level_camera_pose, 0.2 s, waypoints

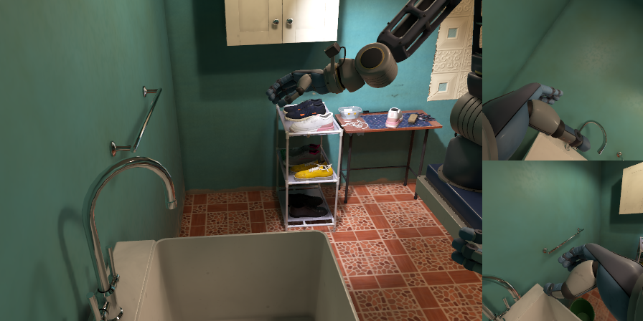R 68 294 895, -83 49 -27, -34 -6 94, 45, tips 13 12 104, 18 69 105, 3 70 105, -10 70 102. L 272 300 406, -66 -6 75, 73 17 66, 81, tips 13 10 103, 18 -89 104, 3 -89 105, -11 -90 102. Camera 1585, -2 45 90, 100 4 0
R517573474417549473466494594045t500500500i500500500m500500500r500500500 L568575352434494575573517566081t500500500i500500500m500500500r500500500

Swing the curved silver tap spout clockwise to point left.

R506580472423555469459494591048t500497500i500501500m500499500
